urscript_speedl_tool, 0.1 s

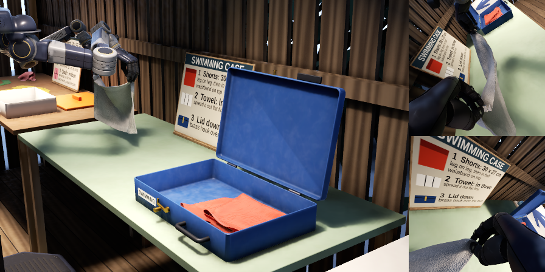R -329 400 2271, 1 100 0, 98 -1 -20, 0, tips 18 45 122, 22 60 126, 4 54 125, -12 51 121, -27 53 110. L -537 412 2551, 1 100 0, -81 1 59, 0, tips 17 -44 122, 22 -60 126, 4 -57 125, -13 -52 122, -27 -54 109. Base. Camera 716, 0 28 96, 100 1 0

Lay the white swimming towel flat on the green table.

speedl(in_tool([-0.017, 0.001, -0.008, -0.03, 0.02, 0.08]), a=5) # right
rq_move(255) # right
set_thumb([0.000, 0.000, 0.000]) # right
set_index([0.000, 0.000, 0.000]) # right
set_middle([0.000, 0.000, 0.000]) # right
set_ring([0.000, 0.000, 0.000]) # right
set_little([0.000, 0.000, 0.000]) # right
speedl(in_tool([-0.023, 0.017, -0.038, 0.00, 0.07, 0.11]), a=5) # left
rq_move(254) # left
set_thumb([0.000, 0.000, 0.000]) # left
set_index([0.000, 0.000, 0.000]) # left
set_middle([0.000, 0.000, 0.000]) # left
set_ring([0.000, 0.000, 0.000]) # left
set_little([0.000, 0.000, 0.000]) # left
set_base([0.000, 0.000, 0.00])
